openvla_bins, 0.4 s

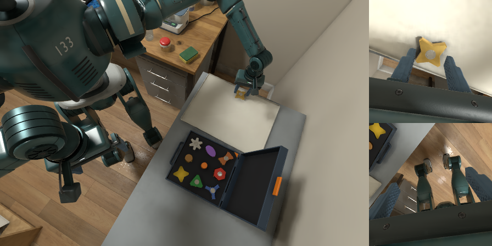R -211 90 433, -1 37 93, -88 43 -18, 110. L 274 -149 810, -1 37 93, -96 -27 9, 49. Base. Camera 731, 1 -37 -93

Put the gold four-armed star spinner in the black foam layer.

128 128 128 128 128 128 255 128 131 137 128 128 128 113 128 128 128
